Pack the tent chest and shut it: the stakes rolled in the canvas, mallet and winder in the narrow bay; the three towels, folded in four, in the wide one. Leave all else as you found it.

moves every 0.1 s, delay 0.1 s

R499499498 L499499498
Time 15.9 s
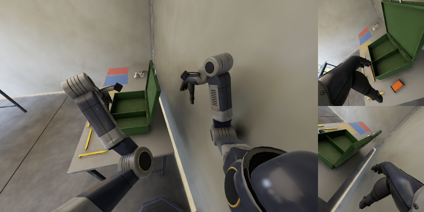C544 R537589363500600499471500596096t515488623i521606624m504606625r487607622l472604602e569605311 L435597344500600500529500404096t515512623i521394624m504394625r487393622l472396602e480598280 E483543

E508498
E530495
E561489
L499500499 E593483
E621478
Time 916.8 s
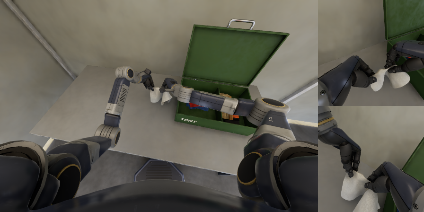C557 R507635370464589528494468594000t519536626i521552626m503549626r487547622l472549610e597586295 L489634372540591485478494403000t517463626i519448626m504449626r487453622l472451610e442618286 E500557

R503504506502500499500 L503504506502502500500
R501505501503500499500 L501505503503501500500
R498509498503501499500 L498509499503501499500
R496512497504501499500 L496512497503501500500
R494515496504501499500 L495514497504501500500
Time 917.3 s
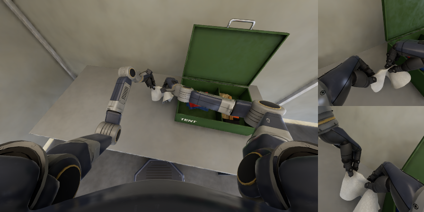C557 R508638373466588532494464593000t519536626i521552626m503549626r487547622l472549610e595592293 L489638375540591488475498403000t517463626i519448626m504449626r487453622l472451610e442619284 E500557

R494516495505501499500 L494515496504502500500
R493515494505500498500e491519493 L494516495504502500500
R494514494504501498500e491516494 L494515495504501499500
R494514494504501499500e490517492 L494514494503501499500
R493514493505500499500 L493513493503502500500
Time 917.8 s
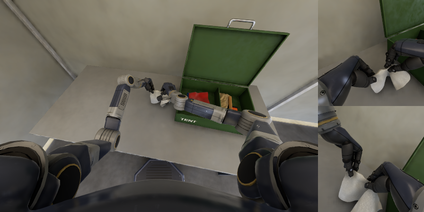C557 R505647371469586540494457590000t519536626i521552626m503549626r487547622l472549610e590602288 L486647373541591493472505404000t517463626i519448626m504449626r487453622l472451610e441623278 E500557

R492514491505500499500 L493513492504502500500
R492514490504501499500 L492513491504501499500
R492513490504501498500 L492512490504501499500
R492513490504500498500 L492512490504501499500
R492513490504500499500e491512493 L492512490504501499500
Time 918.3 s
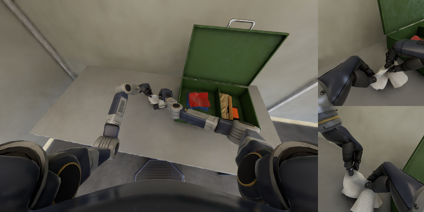C557 R501654367471584546494450586000t519536626i521552626m503549626r487547622l472549610e586611283 L483654370541591498470512405000t517463626i519448626m504449626r487453622l472451610e440626271 E500557

R491513489504500499500 L492512489504502499500
R492513489504501499500 L492512490504502499500
R492513489503501499500 L492512490504502500500
R492513489503500499500 L492513489504502500500
R492514489503500499500 L491513489504501500500
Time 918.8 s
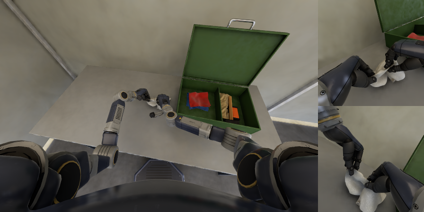C557 R496662362474581553493444583000t519536626i521552626m503549626r487547622l472549610e580618277 L478661364542591504466520408000t517463626i519448626m504449626r487453622l472451610e441630261 E500557

R491513488503500499500 L491512489504501499500
R491512488503500498500e490505498 L492511489504502500500
R492511489503500498500e490504499 L492510489503502500500
R492510490503501499500e490504498 L493509489503501500500
R493508490503501500500 L493507490503501500500
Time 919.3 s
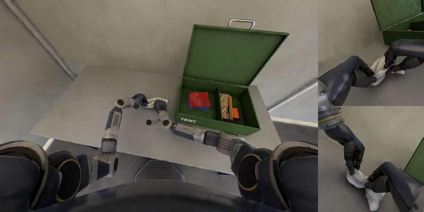C557 R492668357476579557491440580000t519537626i521552626m503549626r487547622l472549610e576621275 L474667359543590509464526410000t517463626i519448626m504449626r487453622l472451610e441631255 E500557

R494506489503501499500 L494505490502501500500
R494506489502501499500 L494504490502501500500
R494506490502501499500 L494504490502500500500
R494505490503501499500 L494503490502500499500
R494504490503501499500 L495503490
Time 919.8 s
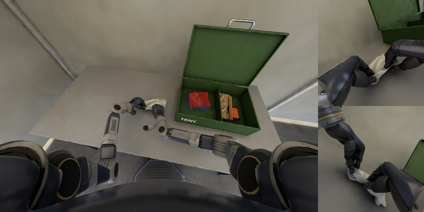C557 R488672351478576561492436577000t519537626i521552626m503549626r487547622l472549610e571623274 L471670355543589512463530412000t517463626i519447626m504449626r487453622l472451610e443632250 E500557

R495504491502501499500 L496503491501501500500
R496503492502501499500 L496502493502501500500
R497502494502501499500 L497501494
R498501495 L498501495
hold
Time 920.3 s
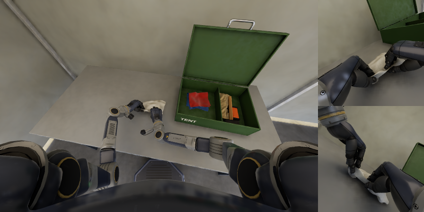C557 R486674347481574565492433574000t519537626i521552626m503549626r487548622l472549610e567625272 L468672350544589515463533413000t517463626i519447626m504449626r487453622l472451610e444633245 E500557

hold
R500500499 L500499499
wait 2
R500499500t496513496i499494498m501498498r500502500l500502500
Rt496508497i500498499m501501499r500504500l500504500
R500498501t496500498i500507500m500508499r500511500l499510500
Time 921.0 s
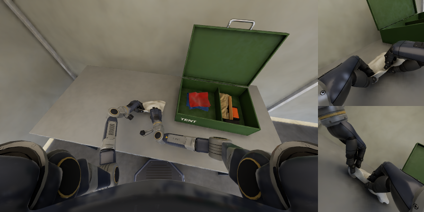C557 R485674347481574565492433574000t519536626i521552626m504551626r487549622l472551610e567625272 L468672350544589514463532413000t517463626i519447626m504449626r487453622l472451610e444633245 E500557

R500498501t496504498i500502500m500503500r500505500l500505500
R500497501t496497498i500508498m500509500r501508500l500506500
R500497501t497498499i500504498m500503500r500503500l501504500
Rt498494499i500507499m500506500r500506500l500506500
R500498501t500496500i500504500m500503500l500506500
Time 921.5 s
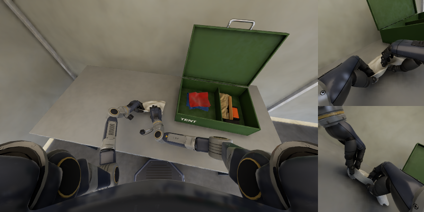C557 R485674348481574565492433574009t514535624i521560625m504559626r487559622l472560610e567625272 L468672350544589514463532413000t517463626i519448626m504449626r487453622l472451610e444633245 E500557

Ri500502501r500503500
R501499500
R503499498501501499500
R505499498
R506500498501501499500
